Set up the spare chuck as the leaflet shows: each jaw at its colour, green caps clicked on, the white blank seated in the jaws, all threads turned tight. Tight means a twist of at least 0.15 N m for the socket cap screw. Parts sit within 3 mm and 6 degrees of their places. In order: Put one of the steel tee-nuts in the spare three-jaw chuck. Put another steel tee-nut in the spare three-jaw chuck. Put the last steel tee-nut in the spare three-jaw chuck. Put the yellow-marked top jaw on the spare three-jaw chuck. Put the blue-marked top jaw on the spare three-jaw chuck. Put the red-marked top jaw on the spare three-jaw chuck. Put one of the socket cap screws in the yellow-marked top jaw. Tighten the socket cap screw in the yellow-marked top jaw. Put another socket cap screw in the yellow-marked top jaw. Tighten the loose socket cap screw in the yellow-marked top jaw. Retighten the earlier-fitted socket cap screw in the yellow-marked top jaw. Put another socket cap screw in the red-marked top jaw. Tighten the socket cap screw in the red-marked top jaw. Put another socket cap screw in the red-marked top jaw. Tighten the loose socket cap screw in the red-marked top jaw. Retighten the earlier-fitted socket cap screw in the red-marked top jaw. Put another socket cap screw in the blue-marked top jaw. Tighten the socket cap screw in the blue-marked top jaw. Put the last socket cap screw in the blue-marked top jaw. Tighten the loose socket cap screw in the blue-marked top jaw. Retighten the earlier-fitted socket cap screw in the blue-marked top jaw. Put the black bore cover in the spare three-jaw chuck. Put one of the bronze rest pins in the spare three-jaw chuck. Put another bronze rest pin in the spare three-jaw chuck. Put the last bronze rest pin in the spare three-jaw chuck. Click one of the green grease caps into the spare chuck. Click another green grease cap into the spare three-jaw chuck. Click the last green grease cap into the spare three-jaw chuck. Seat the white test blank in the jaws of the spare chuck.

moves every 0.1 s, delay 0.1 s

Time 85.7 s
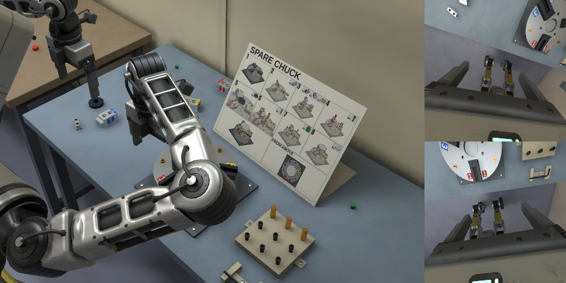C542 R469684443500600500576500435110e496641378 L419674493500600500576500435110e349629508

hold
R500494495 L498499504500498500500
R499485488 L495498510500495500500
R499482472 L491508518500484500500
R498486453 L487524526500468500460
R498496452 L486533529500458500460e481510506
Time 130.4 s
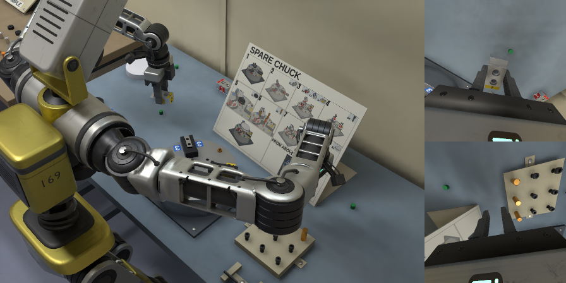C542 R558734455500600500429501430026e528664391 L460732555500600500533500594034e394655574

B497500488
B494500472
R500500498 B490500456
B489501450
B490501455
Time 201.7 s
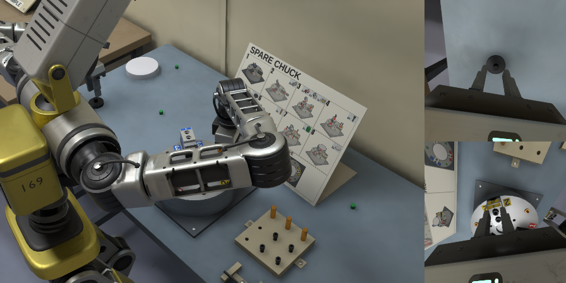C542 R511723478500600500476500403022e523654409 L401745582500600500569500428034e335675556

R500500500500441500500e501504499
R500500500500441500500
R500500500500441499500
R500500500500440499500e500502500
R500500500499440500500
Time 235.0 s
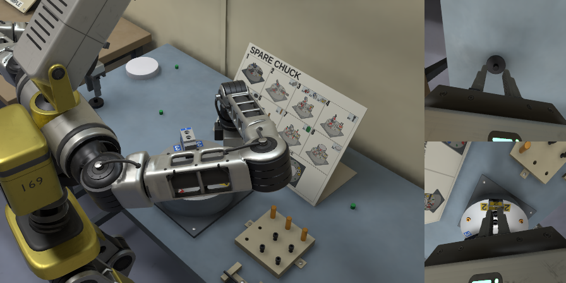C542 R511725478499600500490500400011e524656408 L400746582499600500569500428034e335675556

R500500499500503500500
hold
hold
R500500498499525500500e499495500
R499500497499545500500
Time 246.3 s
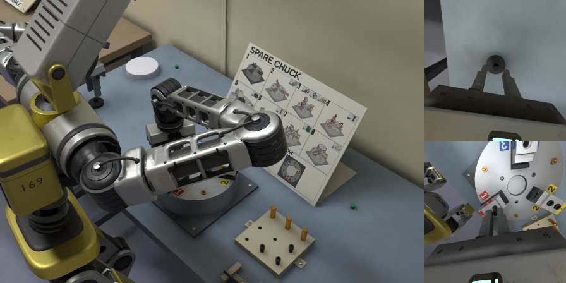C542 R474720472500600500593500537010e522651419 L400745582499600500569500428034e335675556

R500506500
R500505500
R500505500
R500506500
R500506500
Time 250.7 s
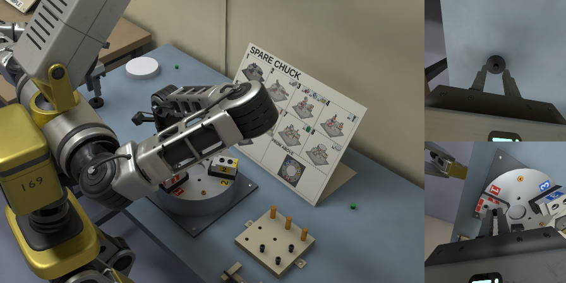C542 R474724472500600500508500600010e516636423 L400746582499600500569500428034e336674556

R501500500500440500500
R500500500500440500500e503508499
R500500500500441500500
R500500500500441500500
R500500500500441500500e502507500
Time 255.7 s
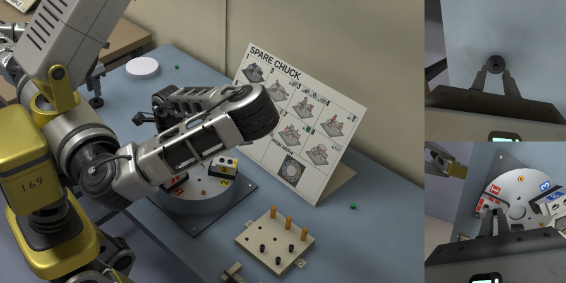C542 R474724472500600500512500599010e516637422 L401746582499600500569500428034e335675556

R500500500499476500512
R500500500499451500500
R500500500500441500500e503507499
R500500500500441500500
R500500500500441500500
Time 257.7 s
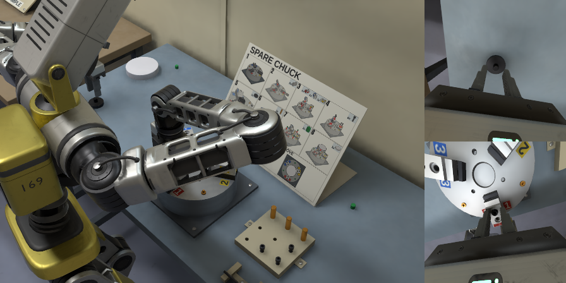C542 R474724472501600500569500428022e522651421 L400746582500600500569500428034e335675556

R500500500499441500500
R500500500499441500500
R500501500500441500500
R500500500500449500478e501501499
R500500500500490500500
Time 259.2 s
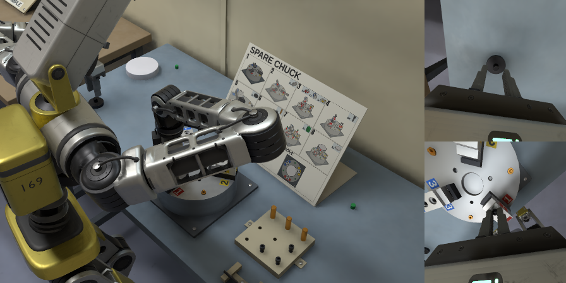C542 R474724472500600500505500400010e521650421 L400746582500600500569500428034e335675556

R501500499500559499500
R501500499500559499500e497492502
R501500499500559499500
R501500498500559500500
R501500498500559500500e497492500
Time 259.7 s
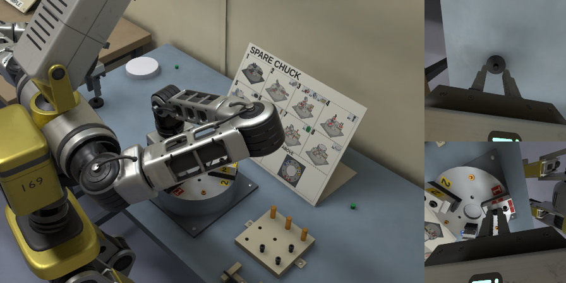C542 R474724472500600500413500451010e520646422 L400746582499600500569500428034e335675556

R500500498500559499500
R500500498499559499500
R500500498499559500500e496492502
R500500498500559500500
R500500498500559500500
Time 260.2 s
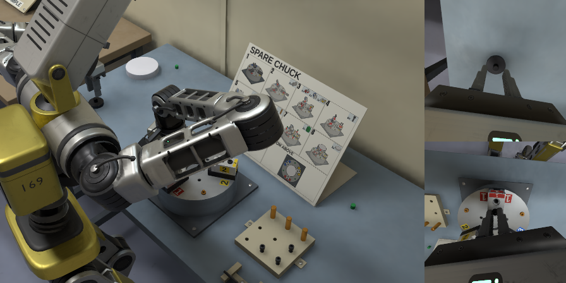C542 R474724472500600500418500557010e519643422 L401746582499600500569500428034e335675556

R499500498500559500500e496491502
R499500498499559500500
R499500499499555500500
R500500499500534500500
R500500500500512500500
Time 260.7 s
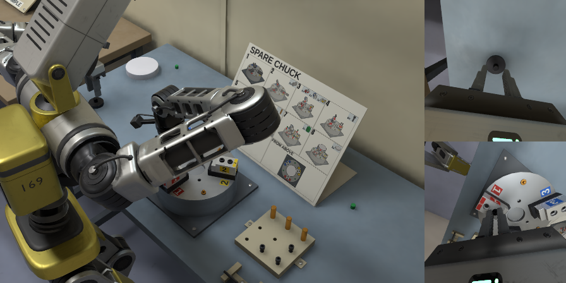C542 R474724472500600500507500600010e517639423 L400746582500600500569500428034e335675556

hold
hold
R500500500500475500512e500500500
R500500500500451500500
R500500500500442500500
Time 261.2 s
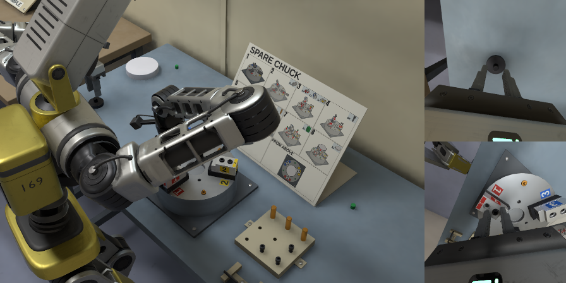C542 R474724472500600500487500599022e517638423 L400745582499600500569500428034e335675556

R500500500500441500500
R500500500500441500500e503507499
R500500500500441500500
R500500500500441500500
R500500500500441500500e502506499
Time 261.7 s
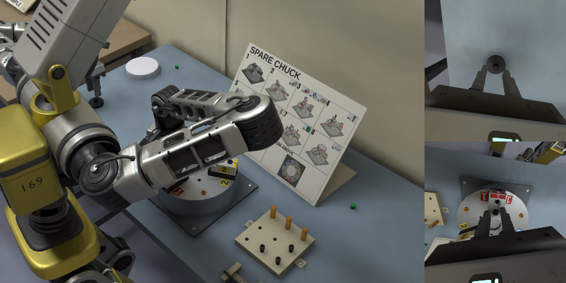C542 R474724472500600500405500533022e519643422 L400746582500600500569500428034e335674556

R500500500500441500500
R500500500500441500500
R500500499499441500500e503506499
R500500500499441500500
R500500501500440500500
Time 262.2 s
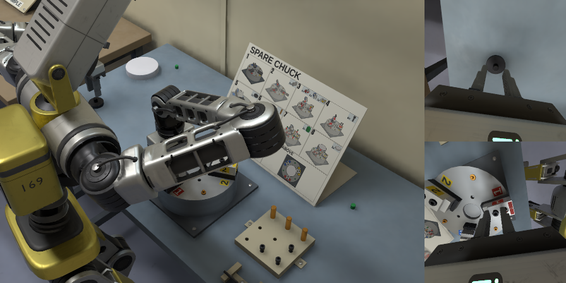C542 R474724472501600500429500430022e520647421 L401745582500600500569500428034e335675556

R500500500500441500500e502504498
R500500499500441500500
R500500500499441500500
R500500500499441500500e501505501
R500500500500441500500
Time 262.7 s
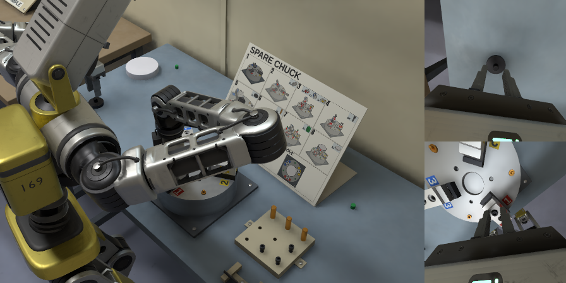C542 R474724472501600500532499405022e522650421 L400745582499600500569500428034e335675556

R500500500500441500500e501503499
R500500500499441500500
R500500500499441500500
R500500500500441500500e501504499
R500500500500441500500
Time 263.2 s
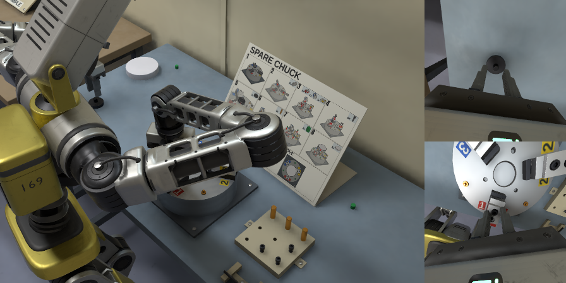C542 R474724472501600500599499487022e522653421 L400746582500600500569500428034e335675556

R500500500499449500478
R500500500500490500500
R500500500500534500500e499496500
R500500500500555500500
R500500500500559500500
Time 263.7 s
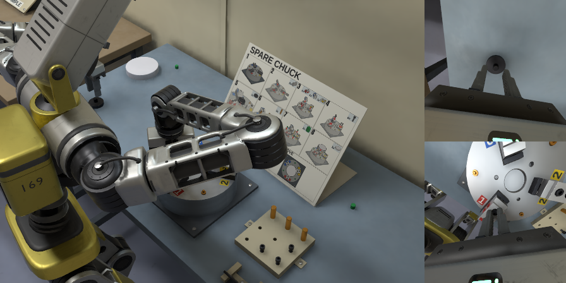C542 R474724472500600500600500504010e522653421 L400746582499600500569500428034e335675556

R500500500501559500500e499493499
R501500500501560500500
R501500500500559500500
R501500500500559500500e497494502
R501500500500559499500
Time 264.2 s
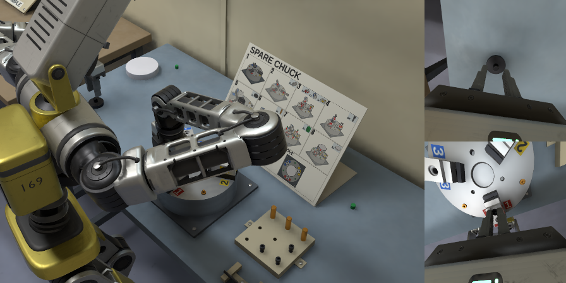C542 R474724472500600500548500412010e522651421 L400746582500600500569500428034e335675556

R501500500500559499500
R501500499500559500500e498494500
R501500499500559500500
R501500499500559499500
R501500499499559499500e497492503
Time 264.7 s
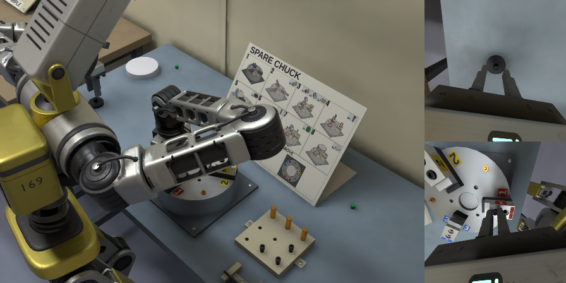C542 R474724472500600500443500418010e521648421 L400746582500600500569500428034e335674556

R501500499499559500500
R500500498500560499500
R500500498500560499500e497491501
R500500498500559500500
R500500498500559500500
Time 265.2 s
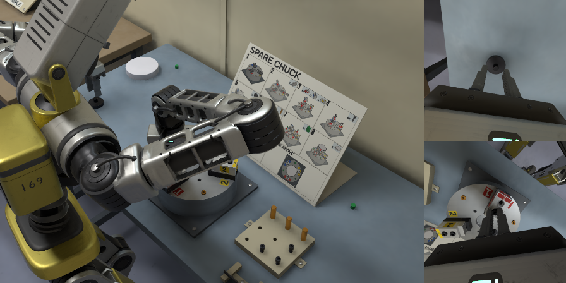C542 R474724472500600500401500516010e520644422 L400746582499600500569500428034e335674556

R500500498499559500500e496491502
R500500498499559500500
R499500498499559499500
R500500499500559499500
R500500499500555500500e495490502
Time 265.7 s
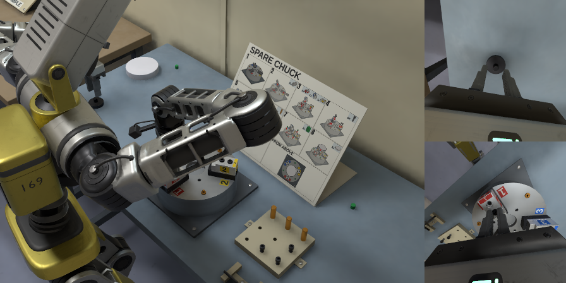C542 R474724472501600500471500596010e518641422 L401746582499600500569500428034e335675556

R500500499500534500500
R500500500500512500500
hold
hold
R500500500500475500512
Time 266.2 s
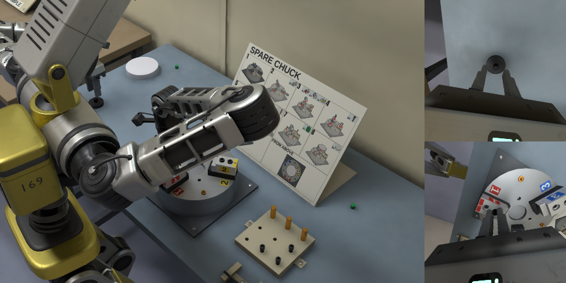C542 R474725472500600500512500599010e517638423 L401746582499600500569500428034e335674556

R500500500499451500500
R500500500499442500500
R500500500500441500500e503506498
R500500500500441500500
R500500500500441500500
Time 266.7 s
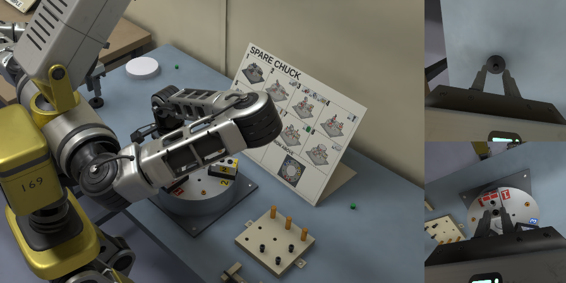C542 R474725472500600500429501570022e518641422 L400746582499600500569500428034e335675556

R500500500500441500500
R500500500500441500500e503505498
R500500500500441500500
R500500500499441500500
R500500500499441500500e503506499
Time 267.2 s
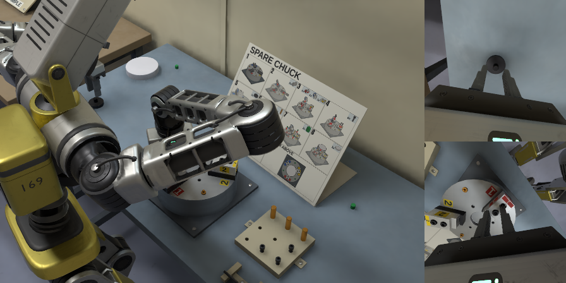C542 R474725472501600500406501467022e520645422 L400745582500600500569500428034e335675556

R500500500500441501500
R500500500500441501500e502505498
R500500500500441500500
R500500500500440500500
R500500500499440500500e501506501
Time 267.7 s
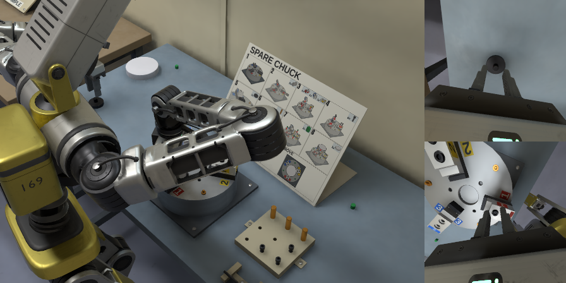C542 R474724472500600500488500401022e521649421 L401745582500600500569500428034e336674556

R500500500500441500500
R500500500500441500500e500502500
R500500500500441500500
R500500500500441500500
R500500500499441500500
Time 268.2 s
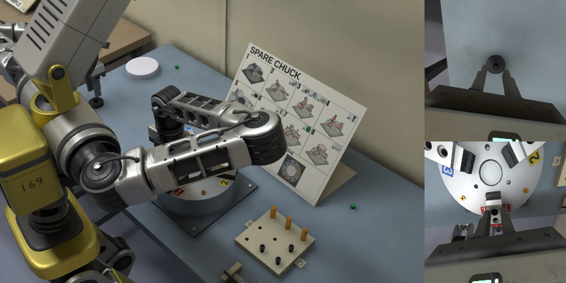C542 R474724472500600500584500446022e522651421 L400745582500600500569500428034e335674556

R500500500499441500500e501503501
R500500500500441500500
R500500500500449500478
R500500500500489500500e500499500
R500501500500533500500
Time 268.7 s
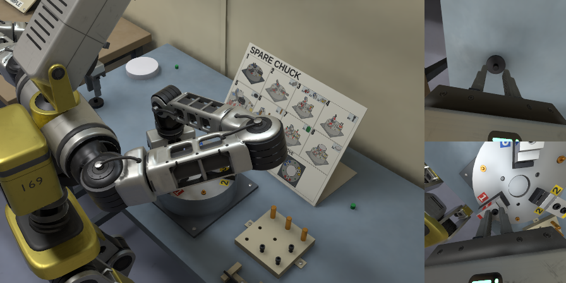C542 R474724472500600500592500539011e523654421 L401745582500600500569500428034e335674556

R500500500500553500500
R500500500500557500500e498495501
R500500500500557500500
R501500500500557500500
R501500500500557500500e499494500
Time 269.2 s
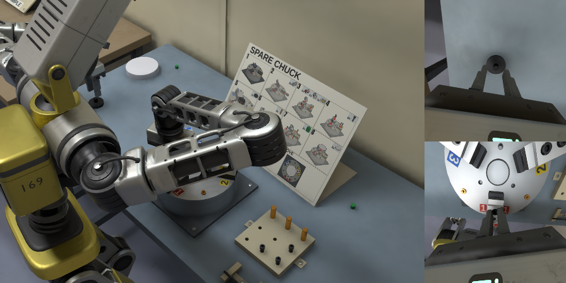C542 R474724472500600500584500445010e522652421 L400746582499600500569500428034e335675556

R501500500500557499500
R501500499500556499500
R501500499500556499500e498494500
R501500499500557500500
R501500499500557500500
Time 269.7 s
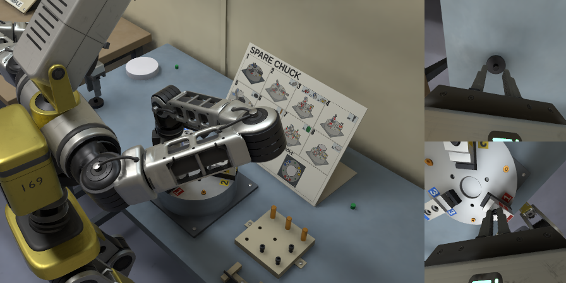C542 R474724472500600500492500400010e521649421 L400746582499600500569500428034e335675556

R501500499500557499500e498493502
R501500499500557499500
R501500499499557499500e498492502
R501500498500556500500
R501500498500556500500
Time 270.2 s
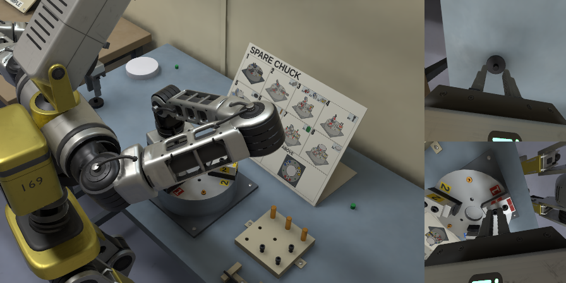C542 R474724472500600500409500459010e520647422 L400746582500600500569500428034e335674556

R500500498500557500500e497492501
R500500498499557500500
R500500498499553500500
R500500498499533500500
R500500498499512500500
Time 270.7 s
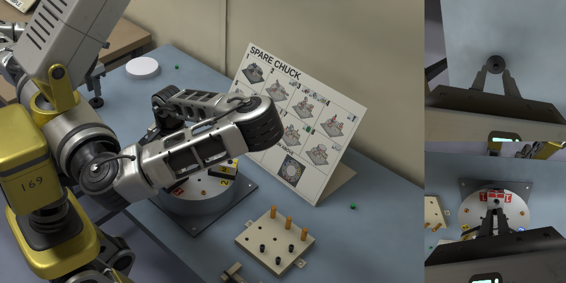C542 R474724472500600500416500554010e519643422 L401746582499600500569500428034e336674556

hold
hold
R500500498499524500500e497493501
R500500498500544500500
R500500498500533500500
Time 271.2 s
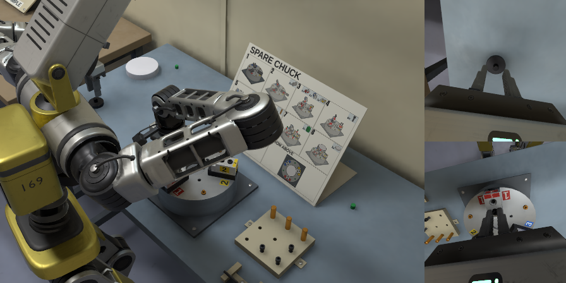C542 R474724472500600500434500575010e519642422 L400746582499600500569500428034e335674556

R500500498499513500500
hold
hold
R500500498500524500500
R500500498500545500500
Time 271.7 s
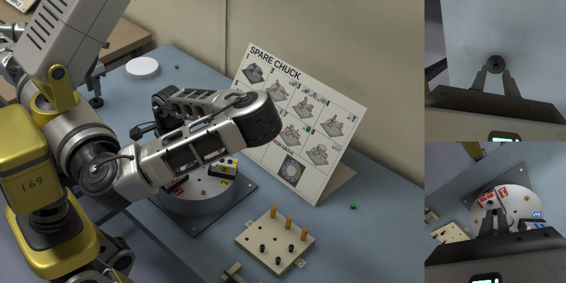C542 R474724472500600500454500589011e518641422 L400746582499600500569500428034e335674556

R500500498499534500500
R500500499499513500500
hold
hold
R500500499500500500510
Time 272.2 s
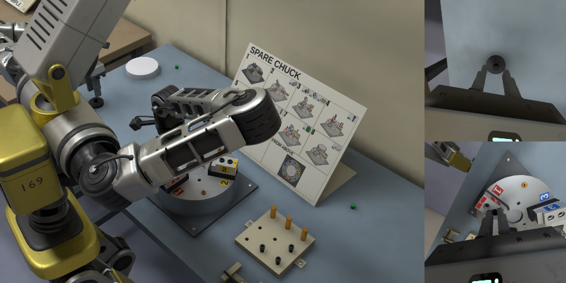C542 R474724472500600500492500600012e518640423 L400746582500600500569500428034e335674556

R500500499500500500508
R500499499
R500495500e497494499
R501491499
R507487494500497500500
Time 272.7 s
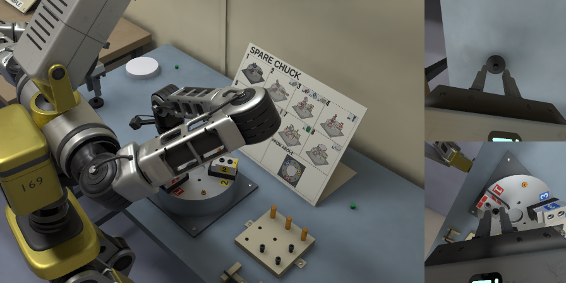C542 R474723472500600500492500600020e517639422 L401745582499600500569500428034e335674556

R515486487500493500500
R530494476500481500500
R542506466499469500508
R545515463499460500500
R542518465500455500500
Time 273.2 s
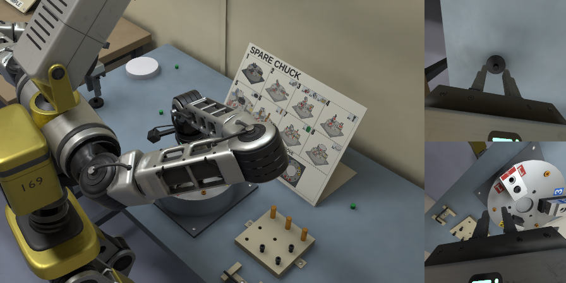C542 R489721460500600500458500591028e519642402 L401745582500600500569500428034e335674556

R540518467500454499500e491532447
R539519468499454499500e488529455
R539519468499454499500e485524461
R540518468499455499500
R542519467500458500500
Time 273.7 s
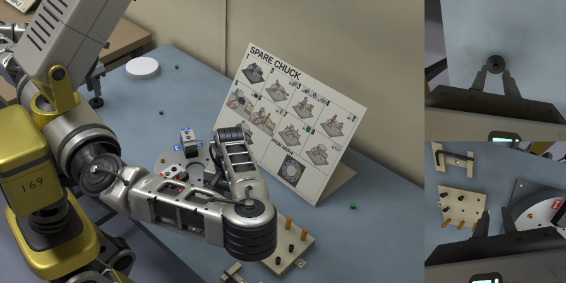C542 R511731442500600500404500528028e514658374 L401745582500600500569500428034e335675556

R543521465500461500500
R535521471499471499500
R523519481499483499500
R511511491
R504504497500498500500
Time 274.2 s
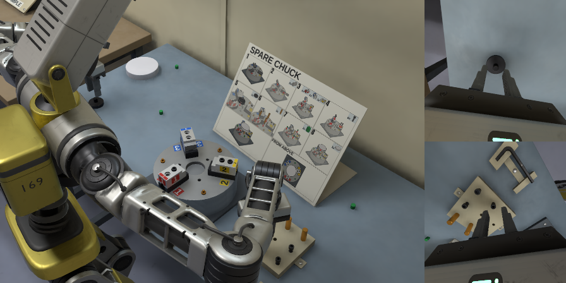C542 R528741428500600500403500476028e507666362 L400746582500600500569500428034e335675556

hold
hold
R500506501
R500512502
R500514501
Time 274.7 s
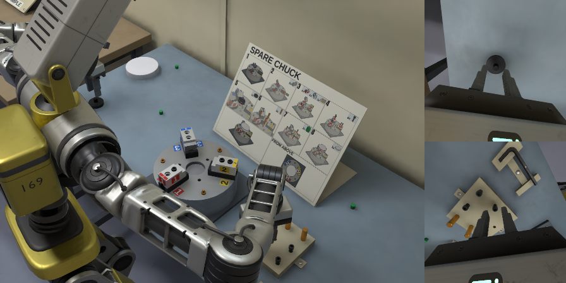C542 R529744428500600500403500476028e507667363 L400746582499600500569500428034e335675556

R500512501
R500507500
hold
hold
R500500500500500499472
hold
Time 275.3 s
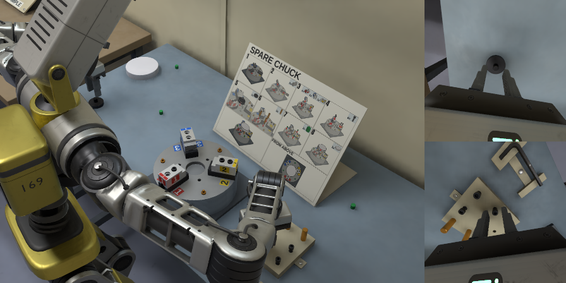C542 R529748428500600500403500476028e508667364 L400745582499600500569500428034e335675556

hold
hold
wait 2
R500487500
R497474502500497500500
R484470512500483501500
